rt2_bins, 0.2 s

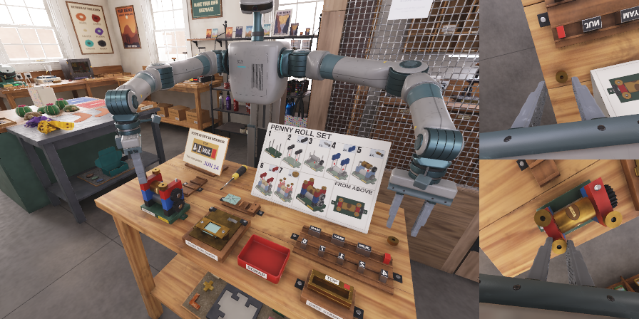R 797 -59 140, -1 1 -100, 60 80 0, 25. L 536 718 73, 0 1 -100, -8 -100 -1, 48. Base. Camera 1172 558 538, -76 -46 -46, -51 86 -1

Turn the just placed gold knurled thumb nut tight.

0 128 128 128 126 129 43 216 128 128 128 128 128 128 160 128 128 128
